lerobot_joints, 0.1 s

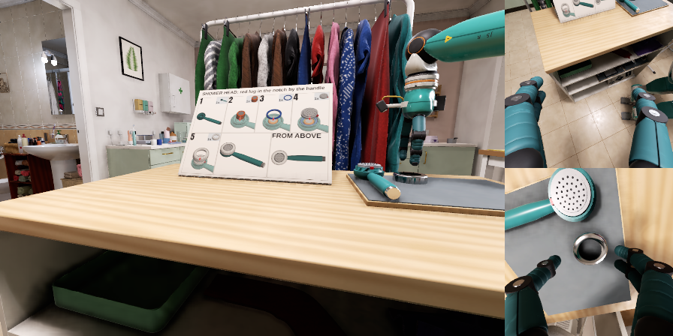R joints -40 84 68 83 -86 97 -127, 263 -691 931, 1 0 -100, 28 -96 0, 80, tips 0 -51 146, 12 45 147, -12 46 146. L joints 76 70 -10 99 -64 90 -127, 505 188 1088, 10 -75 -66, -100 -7 -6, 126, tips 0 75 145, 12 -74 147, -12 -74 147. Torso joints 399. Base. Head -45 9. Camera 163 -66 984, 70 -70 -16, -71 -71 0
{"right_j1.pos": -39.7, "right_j2.pos": 83.7, "right_j3.pos": 68.1, "right_j4.pos": 82.8, "right_j5.pos": -85.6, "right_j6.pos": 96.6, "right_j7.pos": -127.1, "right_grip.pos": 63, "right_thumb_x.pos": 0.0, "right_thumb_y.pos": -51.0, "right_thumb_z.pos": 145.8, "right_index_x.pos": 11.5, "right_index_y.pos": 45.4, "right_index_z.pos": 146.6, "right_middle_x.pos": -11.5, "right_middle_y.pos": 46.4, "right_middle_z.pos": 146.4, "left_j1.pos": 75.5, "left_j2.pos": 69.7, "left_j3.pos": -9.7, "left_j4.pos": 98.6, "left_j5.pos": -63.8, "left_j6.pos": 89.7, "left_j7.pos": -127.2, "left_grip.pos": 100, "left_thumb_x.pos": 0.0, "left_thumb_y.pos": 75.1, "left_thumb_z.pos": 145.4, "left_index_x.pos": 11.5, "left_index_y.pos": -74.1, "left_index_z.pos": 146.5, "left_middle_x.pos": -11.5, "left_middle_y.pos": -74.1, "left_middle_z.pos": 146.5, "t1.pos": 398.7, "forward.pos": 0.0, "left.pos": 0.0, "turn_left.pos": 0.0, "pan.pos": -45.0, "tilt.pos": 8.9}

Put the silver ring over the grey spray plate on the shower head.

{"right_j1.pos": -39.8, "right_j2.pos": 83.1, "right_j3.pos": 67.8, "right_j4.pos": 83.0, "right_j5.pos": -86.0, "right_j6.pos": 96.3, "right_j7.pos": -129.3, "right_grip.pos": 60, "right_thumb_x.pos": 0.0, "right_thumb_y.pos": -48.2, "right_thumb_z.pos": 145.8, "right_index_x.pos": 11.5, "right_index_y.pos": 45.6, "right_index_z.pos": 146.6, "right_middle_x.pos": -11.5, "right_middle_y.pos": 45.8, "right_middle_z.pos": 146.4, "left_j1.pos": 75.6, "left_j2.pos": 69.7, "left_j3.pos": -9.8, "left_j4.pos": 98.6, "left_j5.pos": -63.8, "left_j6.pos": 89.7, "left_j7.pos": -127.2, "left_grip.pos": 100, "left_thumb_x.pos": 0.0, "left_thumb_y.pos": 75.2, "left_thumb_z.pos": 145.4, "left_index_x.pos": 11.5, "left_index_y.pos": -74.1, "left_index_z.pos": 146.5, "left_middle_x.pos": -11.5, "left_middle_y.pos": -74.1, "left_middle_z.pos": 146.5, "t1.pos": 398.7, "forward.pos": -0.2, "left.pos": -0.1, "turn_left.pos": 0.0, "pan.pos": -45.0, "tilt.pos": 8.9}
